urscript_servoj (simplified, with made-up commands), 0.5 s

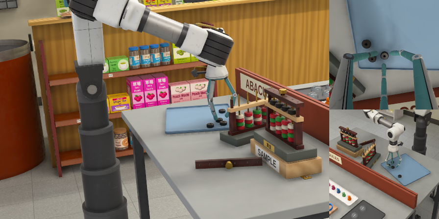R joints 64 16 -92 103 63 -88 39, 473 69 882, 1 0 -100, 66 75 0, 43, tips 0 -28 200, 24 14 200, -25 13 200. Torso joints 484. Base. Camera -76 -1769 1468, 18 95 -28, 98 -20 -8
servoj([1.1129, 0.2816, -1.5986, 1.7962, 1.0964, -1.5283, 0.6867])
rq_move(193)
set_thumb([0.000, -0.028, 0.200])
set_index([0.024, 0.014, 0.200])
set_middle([-0.025, 0.013, 0.200])
set_torso([0.484])
set_base([0.000, 0.000, 0.0000])

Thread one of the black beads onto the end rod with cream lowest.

servoj([1.0931, 0.2733, -1.6109, 1.7647, 1.0784, -1.5059, 0.6725])
rq_move(241)
set_thumb([0.000, -0.015, 0.200])
set_index([0.012, 0.007, 0.200])
set_middle([-0.014, 0.008, 0.200])
set_base([0.000, 0.000, 0.0001])
